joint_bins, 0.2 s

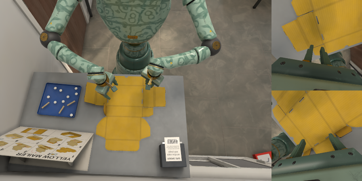R joints 66 32 -77 97 98 -92 21, 464 -94 88, 1 24 -97, 92 -37 -8, 80. L joints 59 34 -74 109 95 -107 73, 406 113 77, 1 -9 -100, -52 -85 7, 24. Torso joints 361. Base. Camera 833 68 1029, -37 -3 -93, -6 100 -1

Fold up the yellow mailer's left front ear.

122 123 130 122 122 134 93 186 126 136 124 137 126 127 160 41 128 128 128 128
